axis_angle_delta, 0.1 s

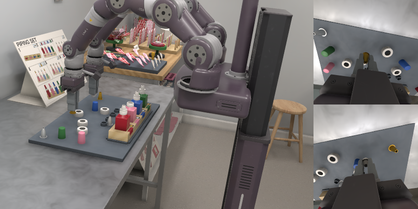R 526 -109 89, 0 0 -100, -1 -100 0, 15. L 527 91 84, 0 0 -100, -1 -100 0, 16. Base. Camera -22 1276 596, 18 -92 -35, -97 -22 10

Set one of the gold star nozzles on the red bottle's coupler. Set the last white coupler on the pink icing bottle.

right position: -4.5 3.3 2.3; rotation: -0.08 1.00 0.04 0.3; gripper: 1.2
left position: -3.8 2.7 2.9; rotation: 0.05 1.00 -0.03 0.6; gripper: 1.2
base: 0.0 0.0 0.0
